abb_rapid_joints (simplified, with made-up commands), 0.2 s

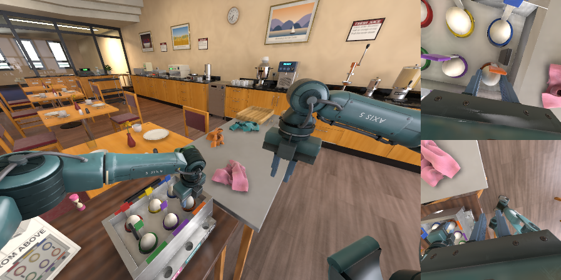R joints 115 76 -92 127 -71 104 -70, 322 -305 314, -1 1 -100, -84 -54 1, 22. L joints 93 -4 -108 76 -94 77 -67, 473 -68 127, 18 10 -98, 52 -85 1, 39. Torso joints 430. Base. Camera 115 -30 584, 82 -29 -49, -33 -94 0
T_ROB_R: MoveAbsJ [115.1,76.5,-92.3,127.1,-70.9,104.0,-69.7], v10, fine, tool0;
T_ROB_R: g_MoveTo 21.9;
T_ROB_L: MoveAbsJ [93.2,-4.0,-108.3,76.0,-94.0,76.9,-67.1], v10, fine, tool0;
T_ROB_L: g_MoveTo 39.0;
Set_torso [430.3];
Set_base [0.0,0.0,0.0];

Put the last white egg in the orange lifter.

T_ROB_L: MoveAbsJ [92.3,-4.3,-109.0,75.7,-94.7,76.2,-66.9], v50, fine, tool0;
T_ROB_L: g_MoveTo 36.6;
Set_base [-0.1,0.2,0.0];
